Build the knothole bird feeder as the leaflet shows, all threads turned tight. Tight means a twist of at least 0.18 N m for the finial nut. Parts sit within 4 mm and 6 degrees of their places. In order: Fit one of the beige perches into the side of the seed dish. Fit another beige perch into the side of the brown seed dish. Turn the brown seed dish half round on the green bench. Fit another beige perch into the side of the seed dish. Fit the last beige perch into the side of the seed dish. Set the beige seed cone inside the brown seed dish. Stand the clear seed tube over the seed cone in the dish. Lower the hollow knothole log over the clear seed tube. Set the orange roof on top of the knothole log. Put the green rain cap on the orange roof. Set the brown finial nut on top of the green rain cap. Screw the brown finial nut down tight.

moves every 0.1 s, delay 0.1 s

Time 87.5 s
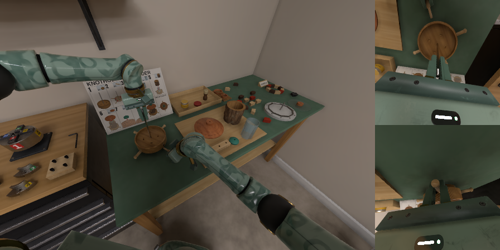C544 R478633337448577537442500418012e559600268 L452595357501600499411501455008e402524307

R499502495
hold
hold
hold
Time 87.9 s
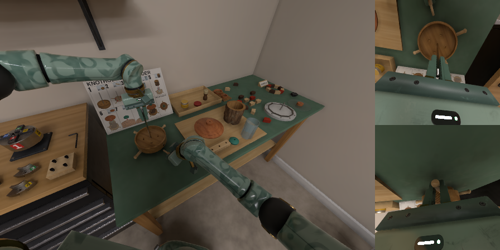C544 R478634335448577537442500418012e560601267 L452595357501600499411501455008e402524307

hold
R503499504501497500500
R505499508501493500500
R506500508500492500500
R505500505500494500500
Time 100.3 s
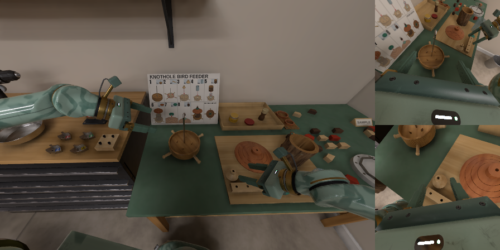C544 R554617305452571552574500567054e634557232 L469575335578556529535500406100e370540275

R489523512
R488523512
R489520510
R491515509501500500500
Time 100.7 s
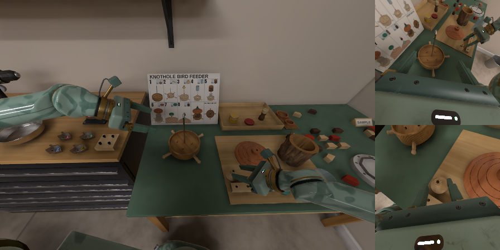C544 R550625309452571552574501568046e631563238 L469575335578556529535500406100e370540275

R492511508
R494509506
R496505503
hold
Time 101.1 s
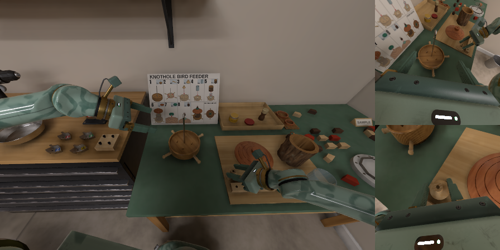C544 R547630312452570552574500568046e628568242 L469575335578556529535500406100e370540275

hold
hold
R500500500500500500460
R500500500500500500460
R500500500500500500469
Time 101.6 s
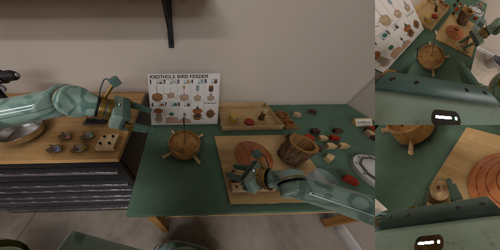C544 R547630313452570552574500567021e628568242 L469575335578556529535500406100e370540275

hold
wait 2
R499487500
R497473502500499500500
R490462507500498500500
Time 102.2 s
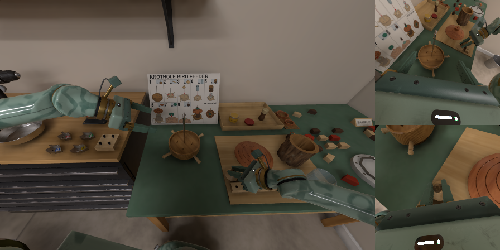C544 R547628313452570552574500567021e628567242 L469575335578556529535500406100e370540275

R483457511500497500500
R477454515500497500500
R475456517500497500500
R472458518500497500500
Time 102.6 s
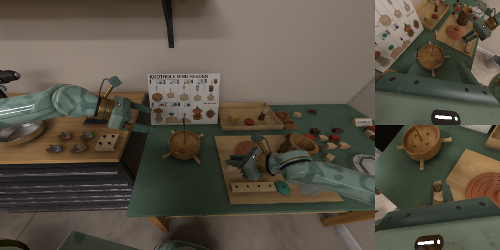C544 R540609318450571550571500570021e626559253 L469575335578556529535500406100e370540275

R471459519500497500500
R471460520500497500500
R470460521
R469461522501498501500
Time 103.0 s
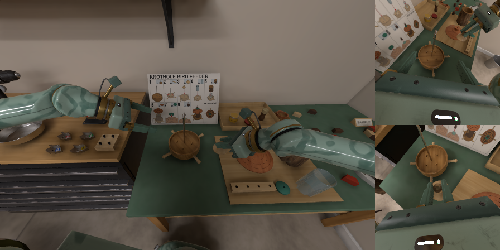C544 R529595325448571548568500573021e621553264 L469575335578556529535500406100e370540275

R468463522501497500500
R468464522501497500500
R467465523500498500500
R466466524
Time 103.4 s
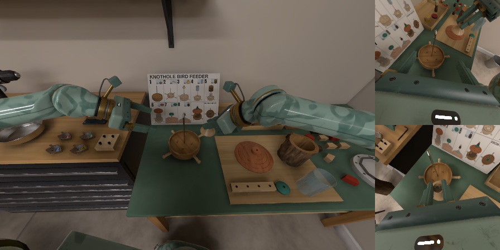C544 R516579334447571546565500576021e610544277 L469575335578556529535500406100e370540275

R465468524
R466474524
R468481523501500501500
R475495518
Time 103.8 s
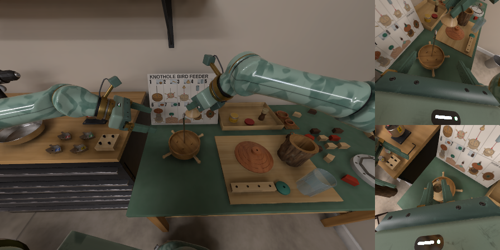C544 R502566345446571546565500576021e595536287 L469575335578556529535500406100e370540275

R484505512
R493507506
hold
hold
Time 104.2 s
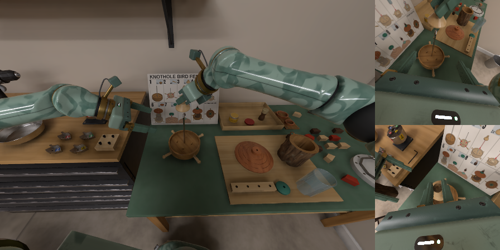C544 R494566351446570546565500576021e587537291 L469575334578556529535500406100e370540275

R500500499
hold
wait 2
R501505499499500500500
R501510499
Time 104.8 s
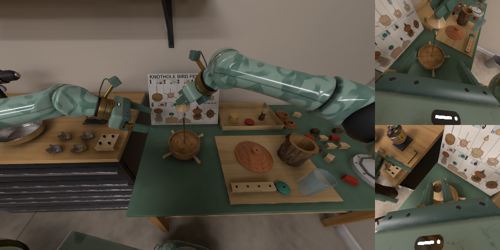C544 R494567351446570546565500576021e587537291 L469575335578556529535500406100e370540275

R502513499499500500500
R502512499499500500500
R501511499498500500500
R501510499
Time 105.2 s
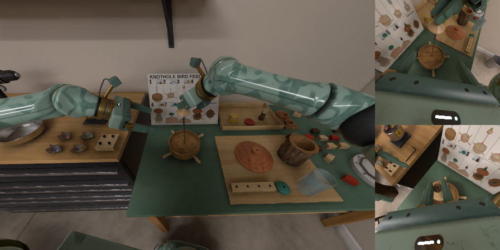C544 R495572350446571545565502576021e587540291 L469575335578556529535500406100e370540275

R501508499
R501507499
hold
hold
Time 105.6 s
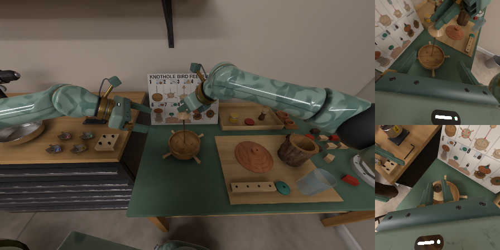C544 R495576350446572544565502576021e587542290 L469575335578556529535500406100e370540275

hold
R500503501
R501507501
R501510501
R501510500
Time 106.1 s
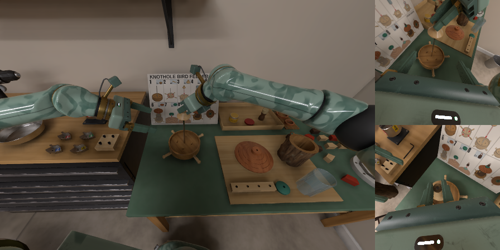C544 R495577351445571544565503576021e587544290 L469575335578556529535500406100e370540275

R501508500
hold
hold
hold
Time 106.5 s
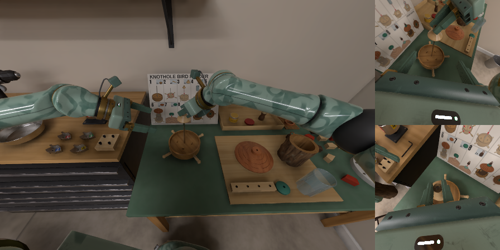C544 R495580351445571544565503576021e588545290 L469575335578556529535500406100e370540275

R500513500501500500500
R500527500
R500539500501500499500
R500543500
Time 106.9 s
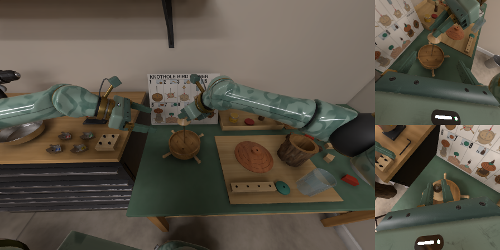C544 R495587351446571544565502576021e587551290 L469575335578556529535500406100e370540275

R499546499
R499545499501500500500
R500545499
R500543498
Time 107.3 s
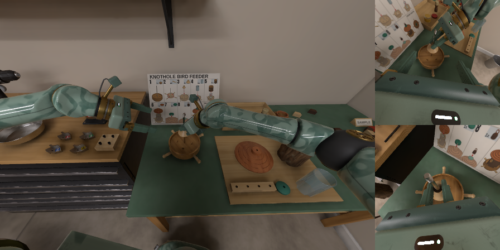C544 R495606350446571545565500576021e585562288 L469575334578556529535500406100e370540275

R500534499501500499500
R499524499
R500516499
R500510499
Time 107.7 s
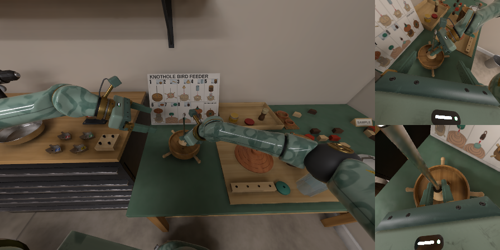C544 R495619350447571546565499576021e584568286 L469575334578556529535500406100e370540275

hold
hold
hold
R500503499499500500525
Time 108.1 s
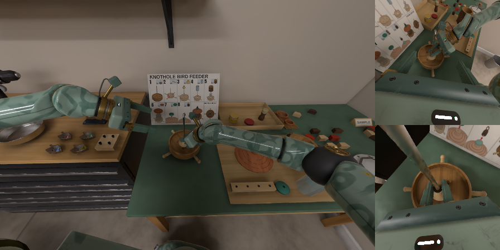C544 R495621350447571546565499576021e584569286 L469575335578556529535500406100e370540275

hold
hold
hold
hold
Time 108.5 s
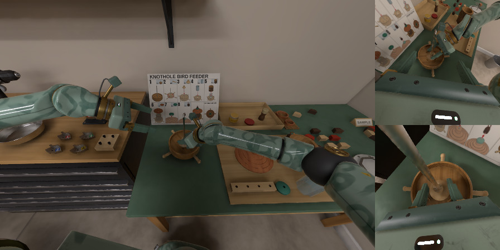C544 R495622350447571545565500576046e583570286 L469575334578556529535500406100e370540275

hold
R500499500
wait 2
R507490494
R514481488
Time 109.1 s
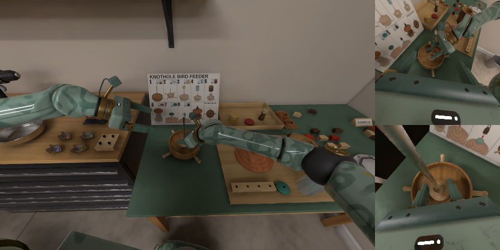C544 R495622350447571545565500576046e583569286 L469575335578556529535500406100e370540275

R521476487501502499500
R524477488500506499500
R534477492498516499500
R545478494497526498506
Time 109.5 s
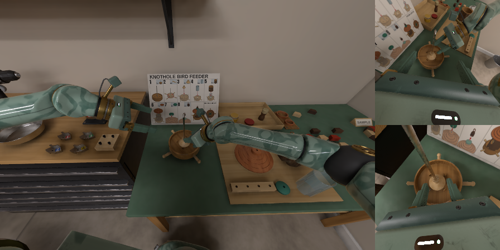C544 R506611345453572550573500569046e595564283 L469575335578556529535500406100e370540275

R553480492497533498500
R556484487497535498515
R558488482497536499500
R558490480497536499512
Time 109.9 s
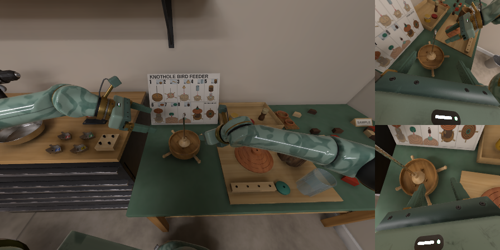C544 R525605341478575562594500534063e603562279 L469575335578556529535500406100e370540275

R557491478496536499500
R556492476496536500512
R557493474496536500500
R557495473496536500511
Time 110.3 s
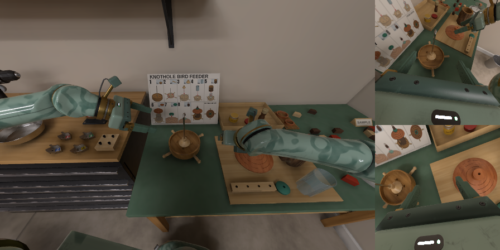C544 R549601331509579561599501484087e611558274 L469575335578556529535500406100e370540275

R555496472496535501500
R555497470496536501508
R554498469496536502500
R554498468497534502500
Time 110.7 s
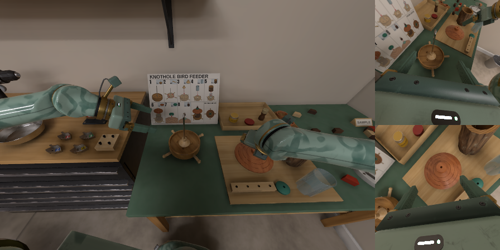C544 R571600319535582546579501438106e618552268 L469575335578556529535500406100e370540275

R552500469498525501500
R551502469498515500500
R549504469
R548506469499502500500
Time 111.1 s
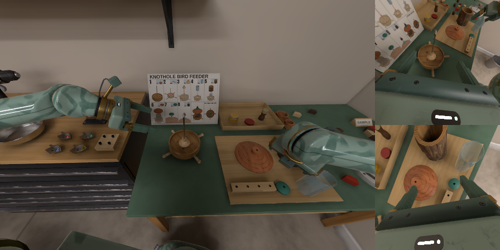C544 R592600306545584531557500418106e627547255 L469575334578556529535500406100e370540275

R545511470
R540515472
R529515477
R519513483
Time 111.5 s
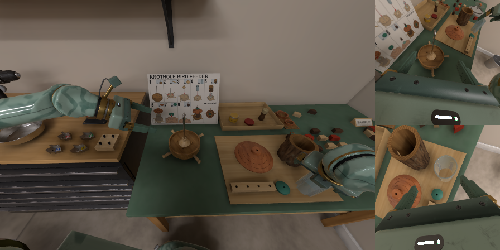C544 R610606294545584531556500417106e636547227 L469575335578556529535500406100e370540275

R509508491
hold
hold
hold
hold
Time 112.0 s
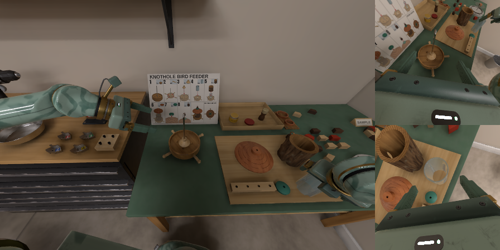C544 R613608291545584531556500417106e637547223 L469575335578556529535500406100e370540275

R506507503500501500493
R512514507500501500485
R515518509
R515518509
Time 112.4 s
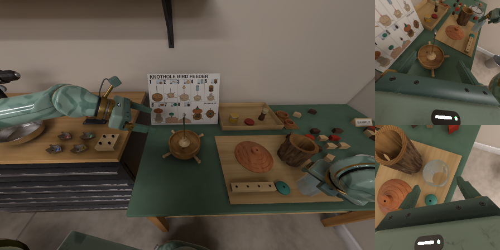C544 R616612293545584530555500417091e637548224 L469575335578556529535500406100e370540275

R514516508
R512512507500500500500
R509510506
R507508505
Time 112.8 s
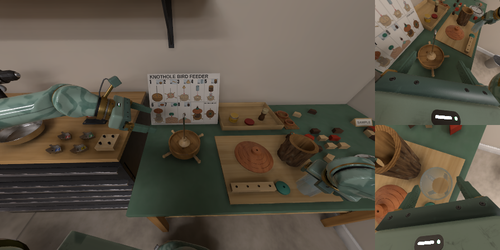C544 R622619297545584530555500417091e637550224 L469575335578556529535500406100e370540275

R505504503
hold
hold
R500499500500500500471
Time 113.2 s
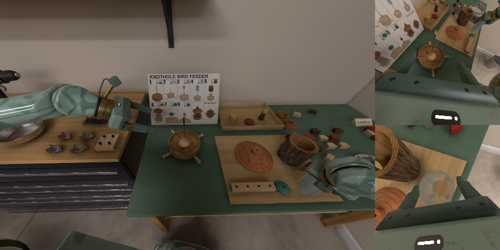C544 R623620298545584530555500417091e636550225 L469575335578556529535500406100e370540275

hold
hold
R499500500500500500494
hold
hold
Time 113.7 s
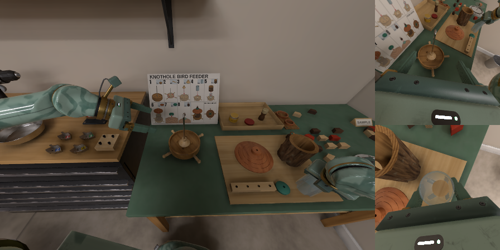C544 R623620298545584530555500417065e636550225 L469575335578556529535500406100e370540275

R500500499
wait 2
R496487502500498500500
R489473504500495500500
R478464509500490500500
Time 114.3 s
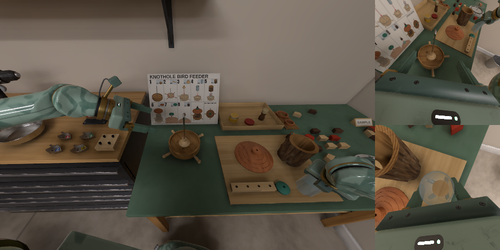C544 R622617298545584531557500418065e636549224 L469575334578556529535500406100e370540275

R468462514500487500500
R460463518500485500500
R456466519500484500500
R454469520500484500500e493493534
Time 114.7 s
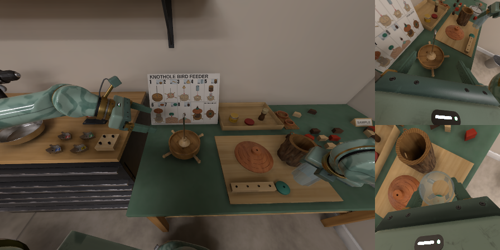C544 R610603304539584537570500428065e636547229 L469575335578556529535500406100e370540275

R453471520500485500500
R452472520501485500500
R452473520501485500500
R452474520500485500500
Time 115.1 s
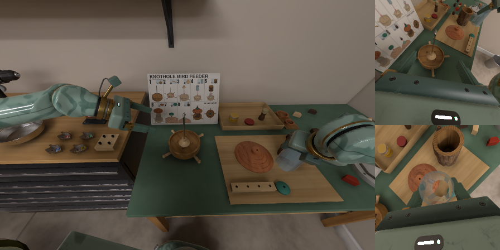C544 R588589313529584546585500448065e631543248 L469575334578556529535500406100e370540275

R451475520500485500500
R450475520500484500500
R450476520501484501500
R450476520501484501500
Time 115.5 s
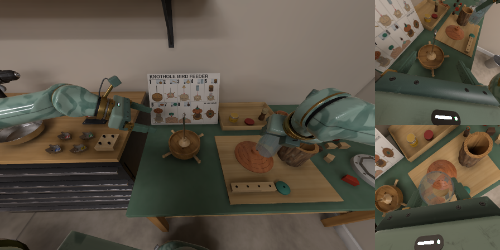C544 R568579322518584551595499468065e622539264 L469575334578556529535500406100e370540275

R450477519501485500500
R450477520500485500500
R449478520500485501500
R449479520501487501500
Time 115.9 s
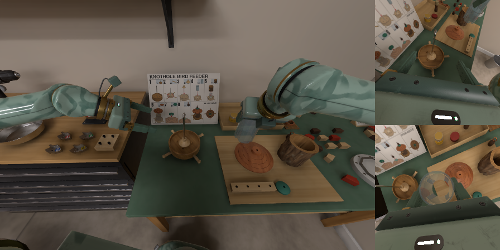C544 R547570330506584554599499489065e609534277 L469575334578556529535500406100e370540275

R450480519501490501500
R450481520501494500500
R450482520
R450484520
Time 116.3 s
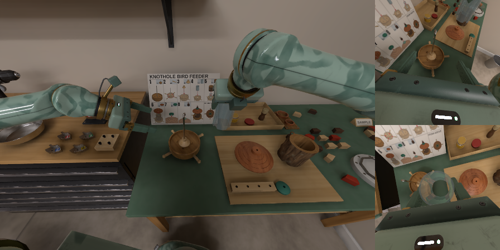C544 R526562339499584554600500502065e591529288 L469575334578556529535500406100e370540275

R451486520
R452491520
R454497519
R463503515
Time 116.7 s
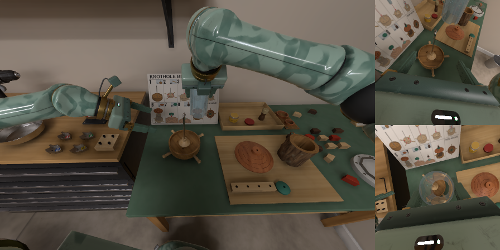C544 R508557346499584554600499502065e575526293 L469575334578556529535500406100e370540275

R475507511
R488506506
hold
hold
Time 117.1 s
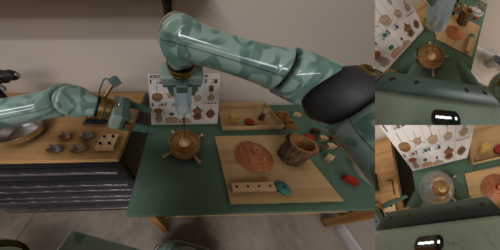C544 R496559351499584555600500502065e562528295 L469575334578556529535500406100e370540275

hold
hold
hold
hold
R501511499
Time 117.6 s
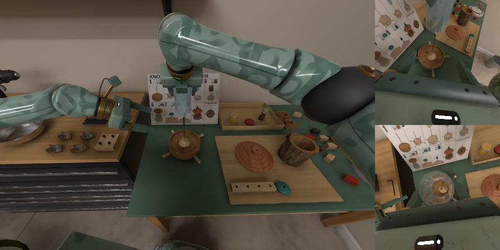C544 R496559351499583555600500502065e563528295 L469575334578556529535500406100e370540275

R501524499499500500500
R500535499
R500538500
R500540499
